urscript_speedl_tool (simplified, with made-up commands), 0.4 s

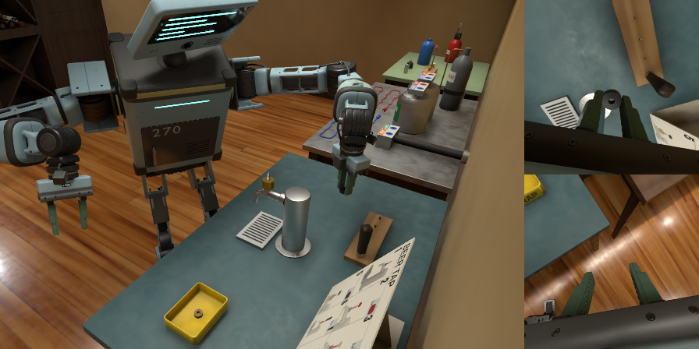R -457 580 651, 6 91 -41, -79 -21 -58, 50. L 255 575 836, 0 100 1, 42 1 -91, 25. Base. Camera 1533, 1 54 84, 100 -2 0

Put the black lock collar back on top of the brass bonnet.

right: speedl(in_tool([0.000, 0.000, 0.000, 0.00, 0.00, 0.00]), a=5)
right: rq_move(138)
left: speedl(in_tool([-0.215, -0.117, -0.105, -0.01, -0.01, 0.04]), a=5)
left: rq_move(225)
set_base([0.000, 0.000, 0.000])
